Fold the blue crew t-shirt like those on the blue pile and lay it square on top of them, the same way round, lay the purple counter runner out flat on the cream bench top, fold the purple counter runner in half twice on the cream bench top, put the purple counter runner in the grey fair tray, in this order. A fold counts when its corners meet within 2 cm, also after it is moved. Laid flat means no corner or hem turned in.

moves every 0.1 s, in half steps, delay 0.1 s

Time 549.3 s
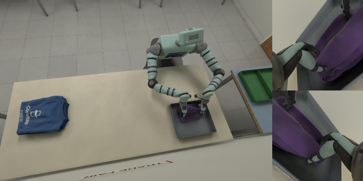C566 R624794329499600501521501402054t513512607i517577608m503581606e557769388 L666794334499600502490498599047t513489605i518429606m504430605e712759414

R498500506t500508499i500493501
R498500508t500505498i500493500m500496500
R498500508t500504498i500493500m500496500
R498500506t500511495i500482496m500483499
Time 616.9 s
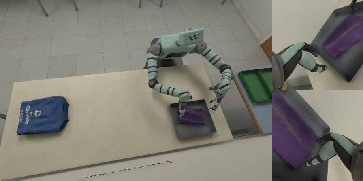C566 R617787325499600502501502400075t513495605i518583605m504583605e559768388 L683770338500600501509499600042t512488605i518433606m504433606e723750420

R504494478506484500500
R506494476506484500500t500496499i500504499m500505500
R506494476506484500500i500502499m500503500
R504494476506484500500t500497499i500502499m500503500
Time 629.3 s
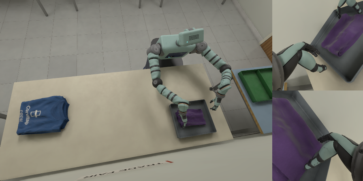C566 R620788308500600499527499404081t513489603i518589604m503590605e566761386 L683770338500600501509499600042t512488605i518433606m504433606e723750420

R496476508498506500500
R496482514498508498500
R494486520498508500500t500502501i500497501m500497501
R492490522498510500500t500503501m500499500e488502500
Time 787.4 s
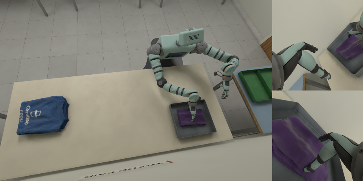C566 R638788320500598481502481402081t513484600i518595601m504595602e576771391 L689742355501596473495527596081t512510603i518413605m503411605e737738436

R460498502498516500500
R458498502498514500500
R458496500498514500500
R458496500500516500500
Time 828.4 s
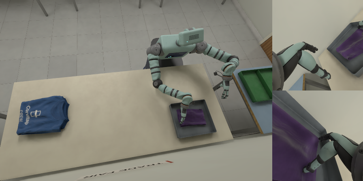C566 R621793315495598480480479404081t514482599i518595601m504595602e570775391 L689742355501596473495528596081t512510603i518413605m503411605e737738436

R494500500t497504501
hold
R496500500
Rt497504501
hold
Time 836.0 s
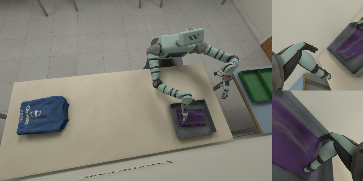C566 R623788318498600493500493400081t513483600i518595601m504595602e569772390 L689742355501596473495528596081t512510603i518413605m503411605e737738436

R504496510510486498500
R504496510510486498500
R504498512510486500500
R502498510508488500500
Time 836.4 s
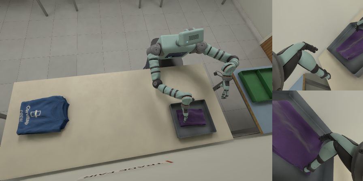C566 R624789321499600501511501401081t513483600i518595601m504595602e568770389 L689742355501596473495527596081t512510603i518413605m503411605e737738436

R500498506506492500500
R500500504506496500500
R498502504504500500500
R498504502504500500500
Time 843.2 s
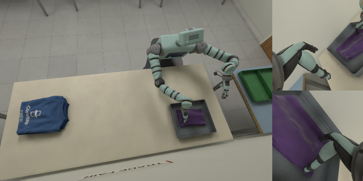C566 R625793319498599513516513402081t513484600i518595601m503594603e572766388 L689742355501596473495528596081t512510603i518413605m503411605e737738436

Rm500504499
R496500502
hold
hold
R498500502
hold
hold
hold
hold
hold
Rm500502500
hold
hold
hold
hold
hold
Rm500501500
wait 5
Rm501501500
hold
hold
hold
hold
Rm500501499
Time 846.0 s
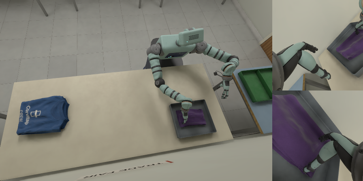C566 R625794318498599513515513402081t513483600i518595601m504596601e573766388 L689742355501596473495527596081t512510603i518413605m503411605e737738436

hold
hold
hold
hold
Rm500501501
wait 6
Rm501500500
hold
Rm500500501
hold
hold
R498500500
Rm500500499
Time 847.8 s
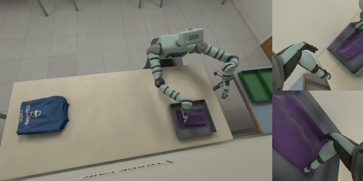C566 R625793318498599513515513402081t513483600i518595601m503595603e573766388 L689741355501596472495528596081t512510603i518413605m503411605e737738436

R498500500m500501499
R498500498
R498500498
R498500500m500503500
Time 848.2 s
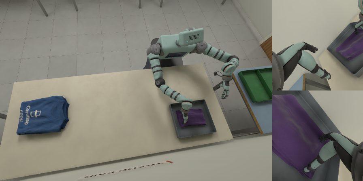C566 R625793317498599513516513402081t513484600i518595601m504593602e573765388 L689742355501596472495528596081t512510603i518413605m503411605e737738436

R498500500
R498500500m500504500
R498500500
Rm500504499
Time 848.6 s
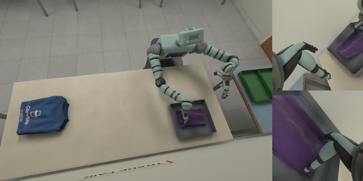C566 R625793317498599513516513402081t513484600i518595601m503594603e574764388 L689741356501596472495528596081t512510603i518413605m503411605e737738436

Rm500504499
hold
Rm500504499
hold
hold
hold
hold
hold
hold
hold
hold
hold
Rm500502500
hold
hold
hold
hold
Rm500502500
hold
hold
hold
hold
hold
hold
hold
hold
hold
hold
hold
Rm500501500
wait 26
Rm500501500
hold
hold
R498498504498500500500m500501500
R498496504496500500500m500501500
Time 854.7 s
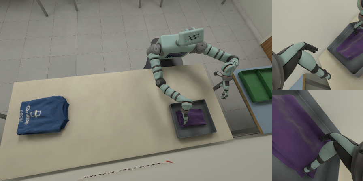C566 R625794316498599513516513402081t513483600i518595601m503596602e574764388 L689741355501596472495528596081t512510603i518413605m503411605e737738436

R496492504494500500500m500500501
R496486504490500498500m500499500
R498486506488500498500m500499500
R498486506488500498500
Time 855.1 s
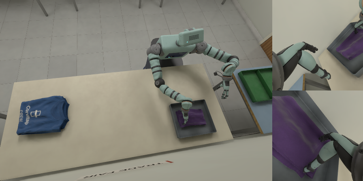C566 R625792316498600508516508402081t513483600i518595601m503596603e572767388 L689742355501596473495527596081t512510603i518413605m503411605e737738436

R496486506488500498500
R498486506488500498500
R498488504490500498500
R498488504490500498500
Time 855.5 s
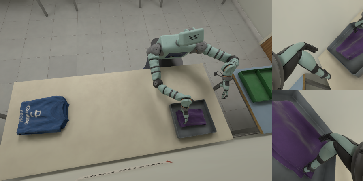C566 R625790317500600498516498401081t513483600i518595601m503595602e569770389 L689741355501596473495528596081t512510603i518413605m503411605e737738436

R498488504490500498500
R496490502494500498500
R492494500496502500500
R488496498496504500500
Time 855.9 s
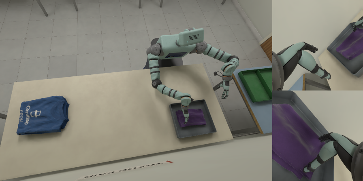C566 R625788316501600491515491402081t513483600i518595601m503595602e566771389 L689741355501596473495528596081t512510603i518413605m503411605e737738436

R484498498494504498500
R480496496494506498500
R478496494494508500500
R478496494494506500500
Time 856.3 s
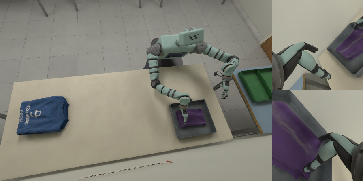C566 R621788315501599487511487401081t513483600i518595601m503595602e564773389 L689742355501596473495527596081t512510603i518413605m503411605e737738436

R478496494492506500500
R480496494492506500500
R484496496494506500500
R486496498
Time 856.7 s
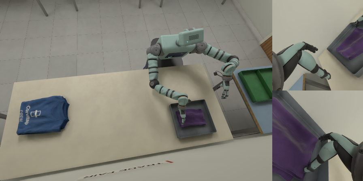C566 R617788313500598482507482402081t513483600i518595601m503595602e561774390 L689742355501596473495527596081t512510603i518413605m503411605e737738436

R490498500498502498500
R496498502
R498496504500500500500
R500496504
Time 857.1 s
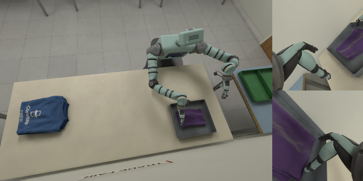C566 R616788312501598481505481402081t513483600i518595601m503595602e560775390 L689742355501596473495527596081t512510603i518413605m503411605e737738436

hold
hold
hold
hold
R498496502
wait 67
R498500502
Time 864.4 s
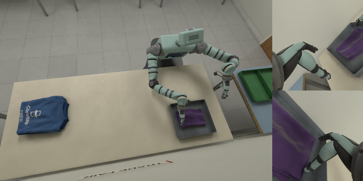C566 R616788313501598481505481402081t513483600i518595601m503595602e560774390 L689742355501596473495527596081t512510603i518413605m503411605e737738436

R498504502
R498508502498500500500
R498510504
R496508504498500500500
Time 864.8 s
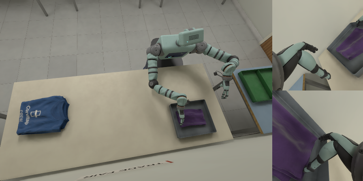C566 R616790312500598480505480402081t513483600i518595601m503595602e560776390 L689742355501596473495527596081t512510603i518413605m503411605e737738436

R496508502e494500500
R498510502498500500500e496500500
R498510502
R498508504
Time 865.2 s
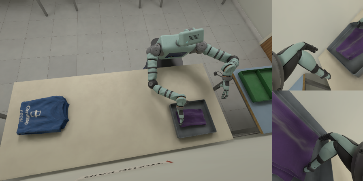C566 R616792312500598479505479402081t513483600i518595601m503595602e559776390 L689742355501596473495527596081t512510603i518413605m503411605e737738436

R498506504498500500500
hold
hold
hold
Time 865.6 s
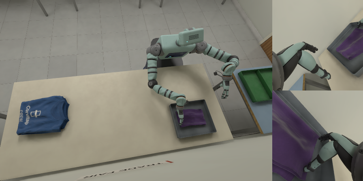C566 R616793313500598478505478402081t513484601i518595601m503595602e559777391 L689741356501596472495528596081t512510603i518413605m503411605e737738436

hold
R498504504498502500500
R500504506498504500500t499500499
R500504508498504500500
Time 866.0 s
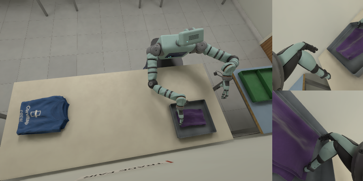C566 R616793313500598479503479402081t512485601i518595601m503595602e559777391 L689742355501596473495527596081t512510603i518413605m503411605e737738436

R500504508498504500500
R500502508t501498499
R500502508498504500500t502496499
R500502508
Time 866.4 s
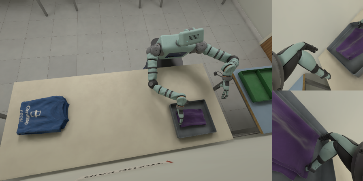C566 R616793314500598479502479402081t511487600i518595601m503595602e559777391 L689742355501596473495527596081t512510603i518413605m503411605e737738436

R502502508498504500500t503495499
R502502508t504495499
R502502508498504498500t505495499
R500502508498504498500t505495499
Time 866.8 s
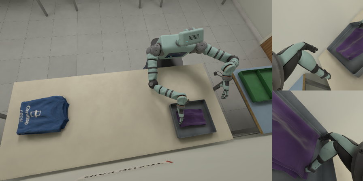C566 R616793315499598479499479402081t510485600i518595601m503595602e560778391 L689741355501596472495528596081t512510603i518413605m503411605e737738436

R500504506498504500500
R502504506t505496499
R502504506498502500500
Rt506496498
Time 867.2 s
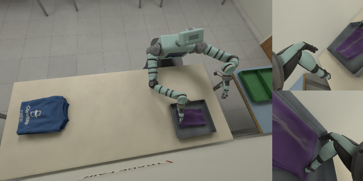C566 R616793316499598479497479402081t511484601i518595601m503595602e561779392 L689741355501596472495528596081t512510603i518413605m503411605e737738436

hold
hold
hold
Rt506497499
hold
Rt506498499
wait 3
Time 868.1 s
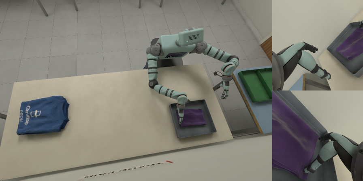C566 R616793316499598479497479402081t513483599i518595601m503595602e561779392 L689741355501596472495528596081t512510603i518413605m503411605e737738436

hold
Rt506499500
hold
hold
Rt507499500
Rt507500500
hold
hold
hold
hold
Rt506500501
hold
hold
hold
Rt505500500
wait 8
Rt504500500
hold
Rt504501500
hold
hold
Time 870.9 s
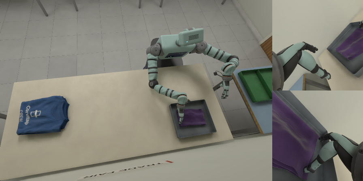C566 R616793316499598479497479402081t512483599i518595601m503595602e561779392 L689741355501596472495528596081t512510603i518413605m503411605e737738436

Rt504500500
hold
hold
hold
R500502502
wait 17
R502502504498502500500
hold
R502502506498502500500
R502502506
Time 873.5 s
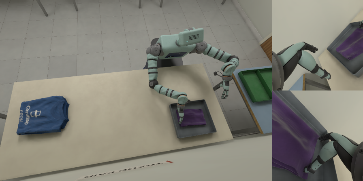C566 R616793316499598479496479402081t512484599i518595601m503595602e561779392 L689741355501596472495528596081t512510603i518413605m503411605e737738436

R502502506498504498500t504499500
R504502506
R504502506
R504502508498502500500
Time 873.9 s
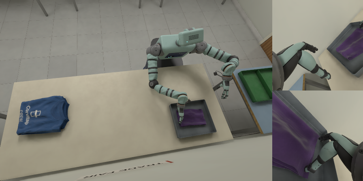C566 R617793317499598479495479402081t511485600i518595601m503595602e562780392 L689741355501596472495528596081t512510603i518413605m503411605e737738436

R502502508498504500500
R502502506
Rt505496499
hold
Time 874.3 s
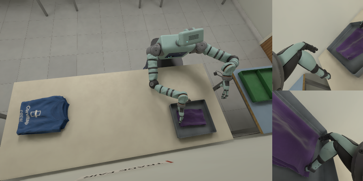C566 R617793318498598479494478403081t510487600i518595601m503595602e562780392 L689741355501596472495528596081t512510603i518413605m503411605e737738436

R502502504t505495499
R502500504
R502496504
R502494504t505495498
R500492504t504496498
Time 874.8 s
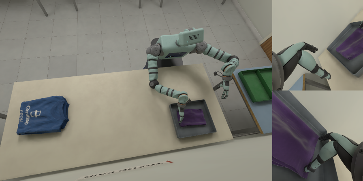C566 R617793318498598479493478403081t513484600i518595601m503595602e562780392 L689742355501596473495527596081t512510603i518413605m503411605e737738436

R498488502
R498486502t500499500
R498484502t498502502
R498484500t497503502
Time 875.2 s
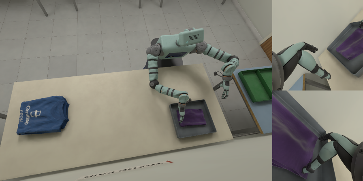C566 R617790318498598478493478403081t515481599i518595601m503595602e563779392 L689741355501596472495528596081t512510603i518413605m503411605e737738436

R496488498500498500500t498503501
R494494496502496500500
R492496492502494500500
R492498490500492500500
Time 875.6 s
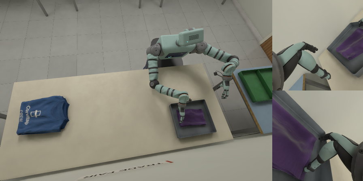C566 R617789316499598479496479402081t513484600i518595601m503595602e562778391 L689741355501596472495528596081t512510603i518413605m503411605e737738436

R492500492500494500500
R492502492500494500500
R492500494500494500500
R494500496
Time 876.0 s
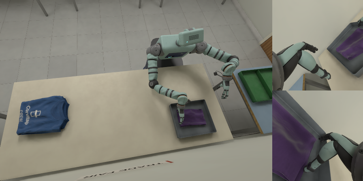C566 R616790314499598479501479402081t513484600i518595601m503595602e560777391 L689742355501596473495527596081t512510603i518413605m503411605e737738436

R496498500500498498500
hold
R498498502500500500500
hold
hold
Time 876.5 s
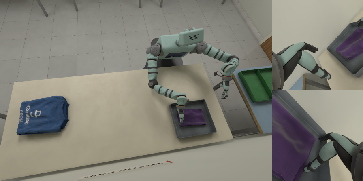C566 R615790313500598479502479402081t513484600i518595601m503595602e560777391 L689741355501596473495528596081t512510603i518413605m503411605e737738436

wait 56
R500498504
R502498504500502500500
R502500504498504500500
R502502504498504500500
R502504504
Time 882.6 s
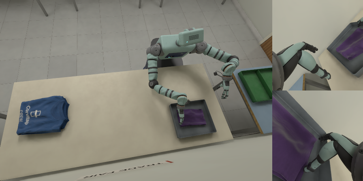C566 R616791314499598478500478402081t513484600i518595601m503595602e561777391 L689742355501596473495527596081t512510603i518413605m503411605e737738436

R502504502500502500500
R502506502
R502506504
R500506504
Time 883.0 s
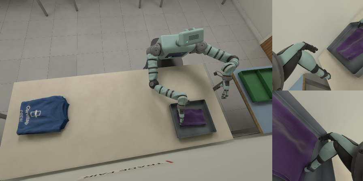C566 R617793314499598478499478402081t513484600i518595601m503595602e562778391 L689742355501596473495527596081t512510603i518413605m503411605e737738436

R498504502
R498504502
Re496496498
R498504502498502500500
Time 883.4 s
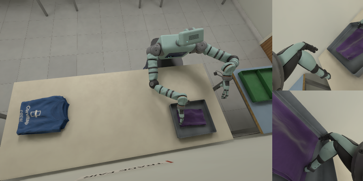C566 R617793314499598479499479402081t512485601i518595601m503595602e562778391 L689741356501596472495528596081t512510603i518413605m503411605e737738436

Rt501498500
R498504506t502498500
Rt502498499
R500504506498502500500
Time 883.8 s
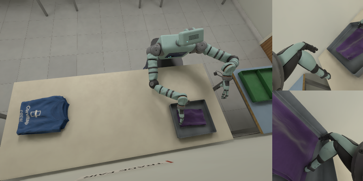C566 R617793314499598479498479402081t512485601i518595601m503595602e561777391 L689742355501596473495527596081t512510603i518413605m503411605e737738436

R500504506
R500504508t503496498
R498504508498502500500t503495498
R498504508
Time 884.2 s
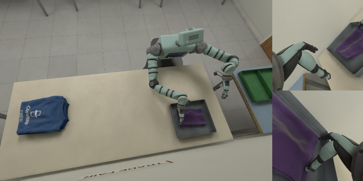C566 R617793315499598479497479402081t512486601i518595601m503595602e562778391 L689742355501596473495527596081t512510603i518413605m503411605e737738436

R500502506498502500500t503495498
R500502506t503495498
R500502506496502500500t504495498
R500502506
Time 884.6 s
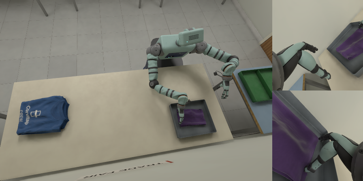C566 R617793316499598479496479402081t512484600i518595601m503595602e562779392 L689742355501596473495527596081t512510603i518413605m503411605e737738436

R500502506498502500500t504495499
Rt505496499
Rt504496499
hold
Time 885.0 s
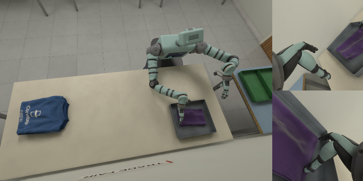C566 R617793316498598479495479402081t513483600i518595601m503595602e562779392 L689741355501596472495528596081t512510603i518413605m503411605e737738436

Rt503497498
hold
hold
Rt505497499
Rt504497499
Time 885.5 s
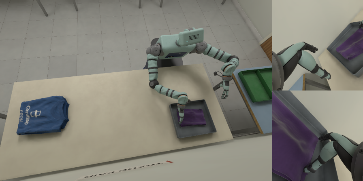C566 R617793316498598479495479402081t513483599i518595601m503595602e562779392 L689741355501596472495528596081t512510603i518413605m503411605e737738436

hold
Rt503498499
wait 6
Rt503499500
hold
Rt503498500
Rt503498499
Rt503497499
hold
Rt503497499
Rt503496499
hold
Rt503496498
hold
